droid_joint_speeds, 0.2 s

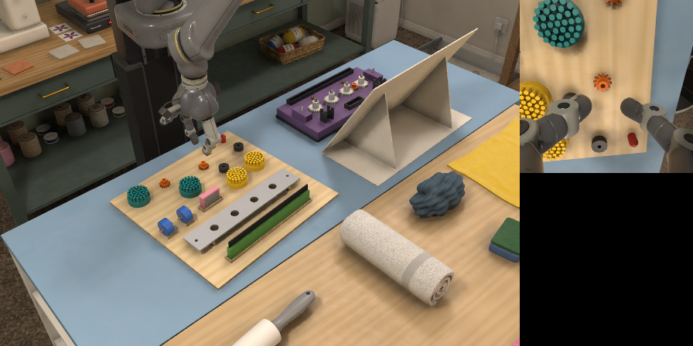R joints -38 64 -72 118 -90 -76 -53, 493 -135 951, -6 0 -100, -99 -9 6, 30, tips 0 -28 176, 30 122 159, 0 25 178, -30 124 157. Torso joints 849. Base. Camera 1562 -632 1808, -65 41 -64, 56 83 -4

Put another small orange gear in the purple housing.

[0.04, 0.05, 0.08, 0.00, 0.06, 0.06, -0.05, 0.80, 0.000, 0.000, 0.000, 0.000, 0.000, 0.000, 0.000, 0.000, 0.000, 0.000, 0.000, 0.000, 0.000, 0.000, 0.000, 0.00]
